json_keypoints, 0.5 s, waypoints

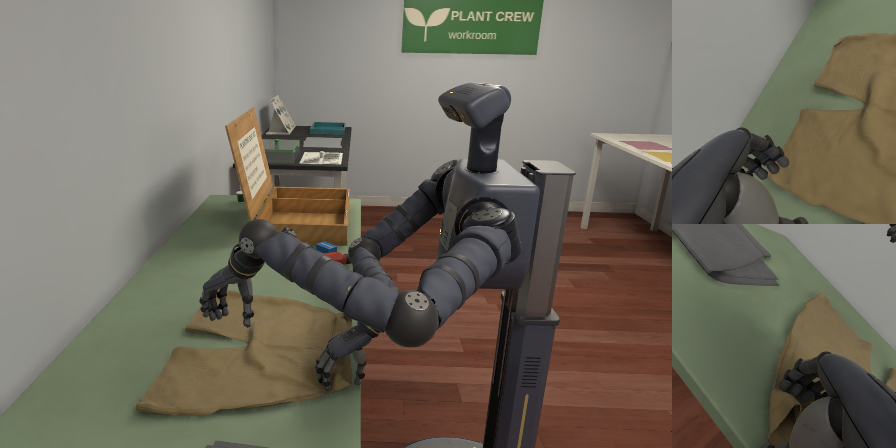R 377 217 817, 6 3 -100, 95 31 6, 60, tips 14 9 125, 21 84 125, 4 84 125, -13 85 122, -27 87 109. L 605 299 1031, -4 3 -100, -81 58 5, 57, tips 15 -11 125, 21 -82 125, 4 -83 125, -13 -83 121, -28 -85 109. Base. Camera 375 1288 1588, 2 -94 -33, -100 -3 2
{"right": {"points": [369.6, 214.2, 936.6, 338.5, 205.0, 814.3, 414.6, 229.5, 819.4], "thumb": [14.2, 9.0, 124.5], "index": [21.3, 84.0, 125.5], "middle": [4.0, 84.4, 125.0], "ring": [-13.0, 84.8, 121.6], "little": [-27.1, 87.4, 109.4]}, "left": {"points": [610.2, 295.7, 1151.2, 574.0, 321.3, 1033.2, 636.5, 277.0, 1029.4], "thumb": [14.8, -10.9, 124.7], "index": [20.6, -82.4, 125.3], "middle": [3.9, -82.8, 125.0], "ring": [-13.0, -82.9, 121.3], "little": [-27.8, -85.1, 109.4]}, "base": [0.0, 0.0, 0.000]}

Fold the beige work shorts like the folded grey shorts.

{"right": {"points": [369.9, 213.3, 932.4, 346.5, 206.4, 810.6, 407.7, 226.0, 814.8], "thumb": [15.3, 18.8, 124.4], "index": [21.3, 79.0, 125.5], "middle": [4.0, 78.8, 125.0], "ring": [-12.0, 79.8, 121.6], "little": [-27.1, 77.4, 109.4]}, "left": {"points": [611.2, 296.1, 1149.9, 574.8, 321.7, 1032.0, 637.7, 277.2, 1028.2], "thumb": [14.9, -11.2, 124.7], "index": [20.5, -82.6, 125.3], "middle": [4.0, -83.0, 125.0], "ring": [-12.9, -82.3, 121.3], "little": [-27.7, -85.1, 109.4]}, "base": [-0.1, 0.0, 0.000]}
